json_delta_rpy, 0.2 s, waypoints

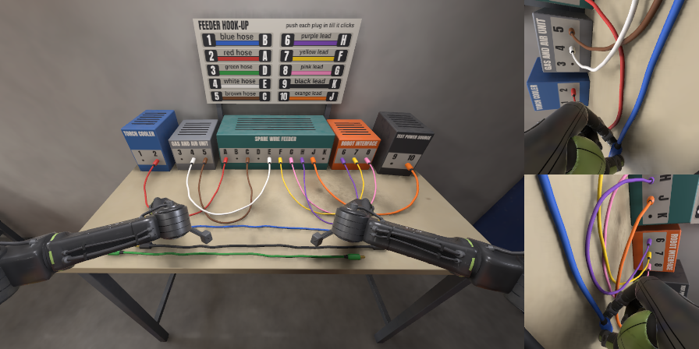R 494 -312 17, 3 -71 -70, 100 2 1, 2, tips 15 34 124, 21 59 126, 6 44 73, -10 40 65, -21 39 58. L 489 331 16, -1 71 -71, -100 -2 -1, 2, tips 14 -35 125, 16 -61 125, 7 -43 74, -10 -41 65, -21 -39 59. Base. Camera 109 1 516, 79 1 -62, 1 -100 0

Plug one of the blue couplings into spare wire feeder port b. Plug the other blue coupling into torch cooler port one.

{"right": {"position": {"x": -1.0, "y": 3.1, "z": 23.8}, "rotation": {"roll": 0.1, "pitch": 0.3, "yaw": 0.1}, "grip": 0.00, "thumb": {"thumb_x": 2.8, "thumb_y": 28.8, "thumb_z": -12.5}, "index": {"index_x": 0.1, "index_y": -28.1, "index_z": -14.0}, "middle": {"middle_x": 0.0, "middle_y": 0.0, "middle_z": -3.0}, "ring": {"ring_x": 0.0, "ring_y": 0.0, "ring_z": -3.0}, "little": {"little_x": 1.1, "little_y": 0.0, "little_z": -2.0}}, "left": {"position": {"x": 0.2, "y": -3.9, "z": 25.8}, "rotation": {"roll": 0.1, "pitch": 0.0, "yaw": 0.0}, "grip": 0.00, "thumb": {"thumb_x": 2.0, "thumb_y": -17.0, "thumb_z": -7.0}, "index": {"index_x": 3.0, "index_y": 16.0, "index_z": -6.0}, "middle": {"middle_x": 0.0, "middle_y": 0.1, "middle_z": -2.4}, "ring": {"ring_x": 0.0, "ring_y": 0.0, "ring_z": -3.0}, "little": {"little_x": 1.0, "little_y": -1.0, "little_z": -3.0}}, "base": {"forward": 0.0, "left": 0.1, "turn_left": 0.0}}
